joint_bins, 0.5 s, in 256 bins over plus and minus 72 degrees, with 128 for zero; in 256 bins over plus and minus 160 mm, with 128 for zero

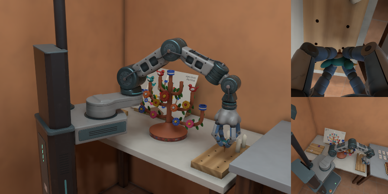R joints 0 60 47 74 0 58 45, 461 -421 116, 0 0 -100, -28 -96 0, 21, tips 0 -20 157, 21 0 157, 0 20 157, -20 0 157. Torso joints 574. Base. Camera -502 -1307 712, 50 81 -30, 85 -52 2

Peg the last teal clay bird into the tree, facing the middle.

120 129 107 141 127 137 81 10 128 128 128 128 128 128 128 128 128 128 128 128 128 128 128 128
